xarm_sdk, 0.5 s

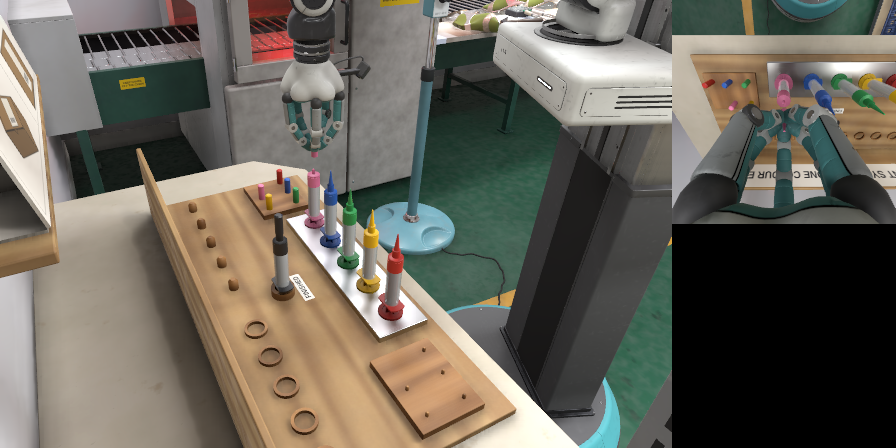R 528 50 199, 0 0 -100, 51 86 0, 1, tips 0 -10 145, 9 -4 145, 5 7 145, -4 6 145, -7 -3 145. Base. Camera 554 879 588, -7 -82 -56, -100 8 1
arm.set_servo_cartesian([528.1, 50.0, 199.5, 179.8, -0.2, 149.2])
arm.set_gripper_position(6)
arm.move_thumb(0.0, -9.8, 145.0)
arm.move_index(9.5, -3.8, 144.8)
arm.move_middle(5.4, 6.7, 145.3)
arm.move_ring(-4.1, 5.9, 145.3)
arm.move_little(-7.3, -3.2, 145.1)
base.move(0.0, 0.0, 0.0)

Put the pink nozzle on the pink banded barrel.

arm.set_servo_cartesian([530.3, 51.2, 186.4, 180.4, 0.0, 149.2])
arm.set_gripper_position(0)
arm.move_thumb(0.0, -3.4, 141.1)
arm.move_index(1.1, -2.4, 139.7)
arm.move_middle(-0.7, 0.7, 140.4)
arm.move_ring(2.2, -3.0, 138.3)
arm.move_little(2.5, 1.1, 138.3)
base.move(0.0, 0.1, 0.0)
